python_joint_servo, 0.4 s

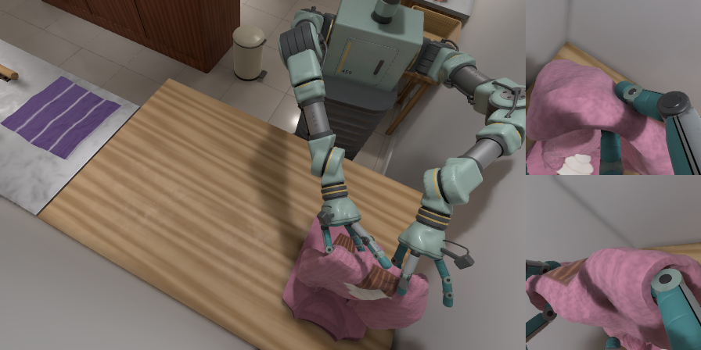R joints 121 1 -146 69 6 -15 -45, 788 42 370, 84 45 -31, -13 -39 -91, 123, tips 0 -104 134, 1 1 142, -89 51 135. L joints 117 19 -123 65 -114 49 11, 802 165 373, 81 -2 -59, 47 -58 67, 59, tips 0 10 147, 79 -46 142, -7 -9 147. Torso joints 370. Base. Camera 955 -161 1003, -45 -7 -89, -28 96 7
right.servo_j([2.111, 0.010, -2.549, 1.212, 0.099, -0.269, -0.788])
right.gripper.move(0.123)
right.move_thumb(0.000, -0.104, 0.134)
right.move_index(0.001, 0.001, 0.142)
right.move_middle(-0.089, 0.051, 0.135)
left.servo_j([2.041, 0.330, -2.143, 1.131, -1.985, 0.848, 0.185])
left.gripper.move(0.059)
left.move_thumb(0.000, 0.010, 0.147)
left.move_index(0.079, -0.046, 0.142)
left.move_middle(-0.007, -0.009, 0.147)
torso.move(0.370)
base.move(0.000, 0.000, 0.000)

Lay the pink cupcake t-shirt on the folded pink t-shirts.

right.servo_j([2.113, 0.010, -2.549, 1.215, 0.101, -0.272, -0.787])
right.move_index(0.001, 0.000, 0.141)
left.servo_j([2.042, 0.331, -2.145, 1.132, -1.987, 0.848, 0.186])
left.gripper.move(0.044)
left.move_thumb(0.000, 0.006, 0.146)
left.move_middle(-0.005, -0.003, 0.146)
